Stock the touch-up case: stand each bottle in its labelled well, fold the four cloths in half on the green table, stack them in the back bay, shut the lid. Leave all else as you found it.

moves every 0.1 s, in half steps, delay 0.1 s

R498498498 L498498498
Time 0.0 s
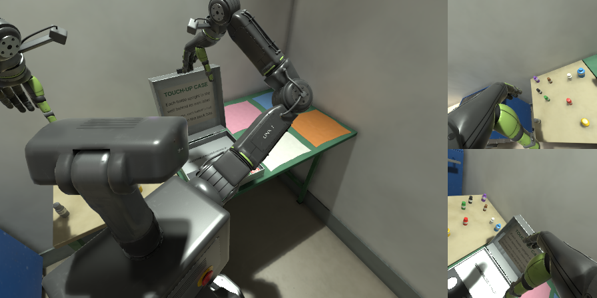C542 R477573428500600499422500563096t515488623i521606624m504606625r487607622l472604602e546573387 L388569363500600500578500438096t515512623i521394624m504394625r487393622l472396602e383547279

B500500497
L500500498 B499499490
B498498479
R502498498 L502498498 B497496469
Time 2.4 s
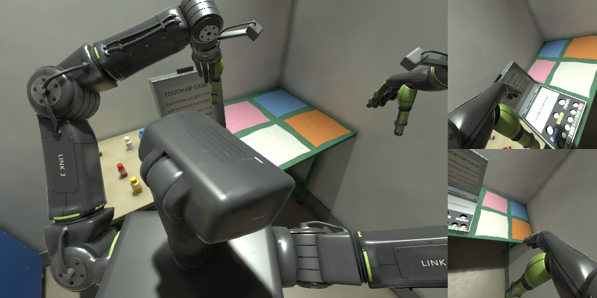C542 R599573363499600500501500600096t515488623i521606624m504606625r487607622l472604602e610573285 L493569392500600500500500400096t515512623i521394624m504394625r487393622l472396602e423547344

hold
hold
hold
hold
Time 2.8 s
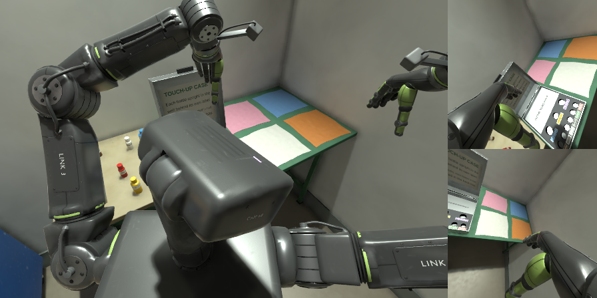C542 R599573364500600500501500600096t515488623i521606624m504606625r487607622l472604602e610573284 L492569392500600500500500400096t515512623i521394624m504394625r487393622l472396602e424547345

hold
Li501500500r500507501l500501501
Li502500500m501500500r500533498l502518507
Lm502500500r502562474l505549500
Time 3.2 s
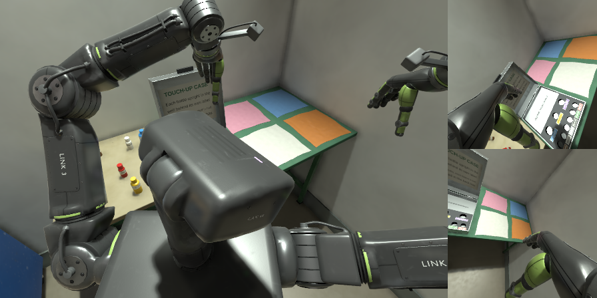C542 R599573364499600500501500600096t515488623i521606624m504606625r487607622l472604602e610573284 L493569392500600500500500400096t515512623i522395624m504394625r488397622l472397603e424547345

Li502500500r502556453l507563474
Lr503533451l505545455
Lr502508471l503518458
Ll500501479
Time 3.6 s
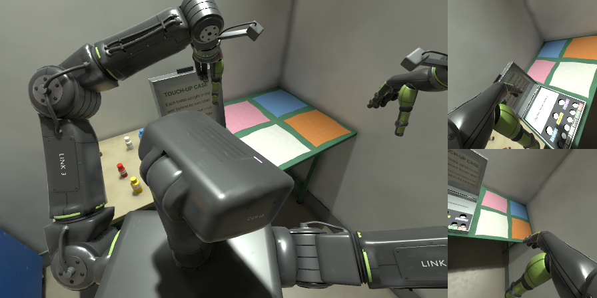C542 R599573364499600500501500600096t515488623i521606624m504606625r487607622l472604602e610573284 L493569392500600500500500400096t515512623i524395624m506394625r490460575l478462573e424547345

Ll501500496
L490502501t500499500m500501500r500499496l501499497
L478510502
L462520503t500498501i500503501
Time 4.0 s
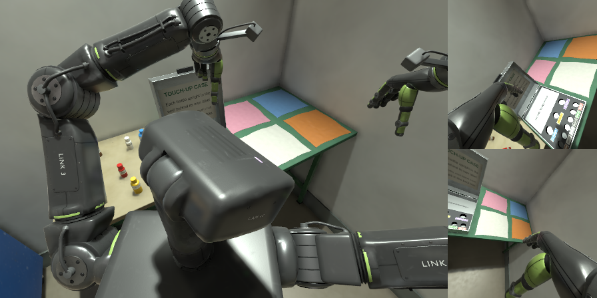C542 R599573364499600500501500600096t515488623i521606624m504606625r487607622l472604602e610573284 L492570392500600500500500400096t515512623i524395624m506394625r490460568l479461561e423548345

L446530502500502500500i500502501m500502500
L434536503t500495501i500503501m500501500
L426540506t500490502i500504501m500503500r500500498l500500499
L422544506500502500500t500495501i500505500m500505500r500500499l500501500e423528494
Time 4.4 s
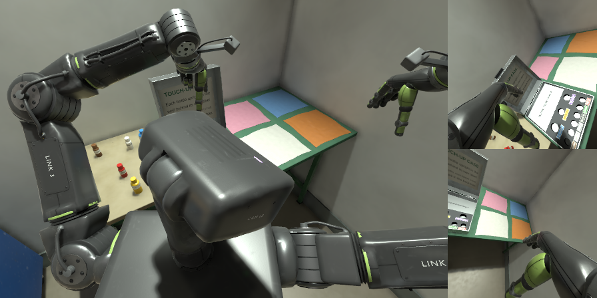C542 R599573364499600500501500600096t515488623i521606624m504606625r487607622l472604602e610573284 L480577393500600500499500400096t515508624i524397625m506396625r490460566l479461559e411551346

L420546506t500499500e425530488
L420544504t500499499i500503499m500505500r500500501l500500501e427534488
L422544504500502500500t500498500i500501500m500502500e429540487
L422544506t500486501i500506501m500507500r500500498l500499498e433542483
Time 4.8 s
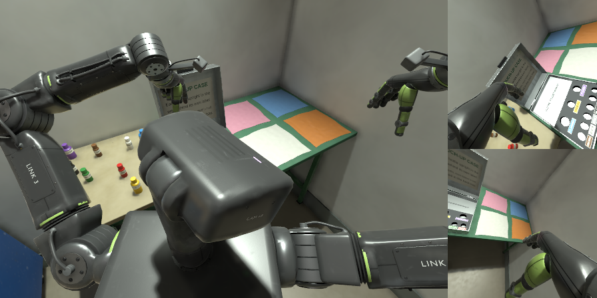C542 R599573364499600500501500600096t515488623i521606624m504606625r487607622l472604602e610574284 L463587394500600500498500400086t515503624i524403625m506401625r490460566l479461560e394558344

L422546506498502500500t500497500i500502500m500502500r499500500l500500499e434544479
L420546504t500488501i500507501m500506500r500500498l500500499e436544475
L420544504500502500500t500502499i500501499r500500501l500500501
L422546504t500499499i500504500m501505500
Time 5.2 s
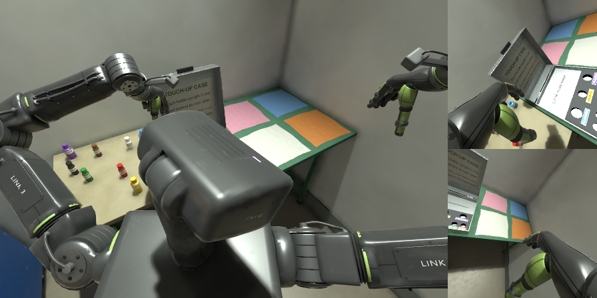C542 R599573364499600500501500600096t515488623i521606624m504606625r487607622l472604602e611574284 L445598395500600500496500400072t515494625i524408626m506406625r490460565l479461559e379568339

L422546506500502500500m501504500
L420544506t500492500i500504500m500506500
L420544504t500498500m500503500
L422546504500502500500t500497500i500504500m500505500
